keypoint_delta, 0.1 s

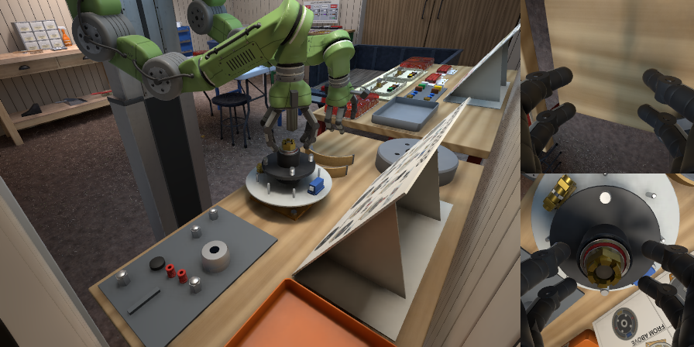R 57 295 615, 0 100 -1, 99 0 11, 61, tips 19 -39 146, 18 38 147, -18 37 147, -18 -38 146. L 257 359 884, 22 94 26, -61 34 -72, 60, tips 19 38 146, 18 -38 146, -18 -38 146, -18 38 147. Base. Camera 450, -3 53 85, 100 5 0

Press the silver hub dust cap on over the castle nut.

R500500500505501500496501499t500500500i500501500m500501500r500500500 L500500500503499503498502496t500499500i500499500m500500500r500500500 B500500500
